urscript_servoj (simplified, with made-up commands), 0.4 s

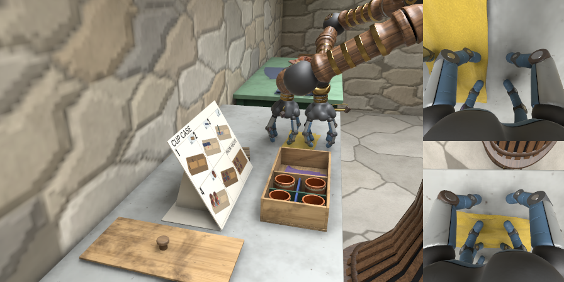R joints 50 78 -131 128 57 -68 43, 401 -183 21, -7 0 -100, 70 71 -5, 81, tips 0 -49 179, 51 0 179, 1 51 179, -51 -1 179. L joints 2 61 -95 83 57 -82 -51, 567 -189 21, 6 0 -100, 71 70 5, 83, tips 0 51 179, 51 1 179, -1 -52 178, -51 0 179. Torso joints 428. Base. Camera 394 1338 624, 30 -88 -38, -95 -31 -3
right: servoj([0.8762, 1.3599, -2.2882, 2.2261, 0.9930, -1.1843, 0.7457])
right: rq_move(150)
right: set_thumb([0.000, -0.049, 0.179])
right: set_index([0.051, 0.000, 0.179])
right: set_middle([0.001, 0.051, 0.179])
right: set_ring([-0.051, -0.001, 0.179])
left: servoj([0.0326, 1.0561, -1.6611, 1.4443, 0.9983, -1.4250, -0.8818])
left: rq_move(147)
left: set_thumb([0.000, 0.051, 0.179])
left: set_index([0.051, 0.001, 0.179])
left: set_middle([-0.001, -0.052, 0.178])
left: set_ring([-0.051, 0.000, 0.179])
set_torso([0.428])
set_base([0.000, 0.000, 0.0000])

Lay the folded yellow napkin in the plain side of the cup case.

right: servoj([0.8768, 1.3570, -2.2918, 2.2225, 0.9722, -1.1847, 0.7513])
right: rq_move(169)
right: set_thumb([0.000, -0.040, 0.179])
right: set_index([0.043, 0.000, 0.179])
right: set_middle([0.000, 0.045, 0.179])
right: set_ring([-0.044, 0.000, 0.179])
left: servoj([0.0347, 1.0487, -1.6608, 1.4434, 1.0036, -1.4245, -0.8850])
left: rq_move(164)
left: set_thumb([0.000, 0.044, 0.179])
left: set_index([0.045, 0.000, 0.179])
left: set_middle([0.000, -0.047, 0.178])
left: set_ring([-0.043, 0.000, 0.179])
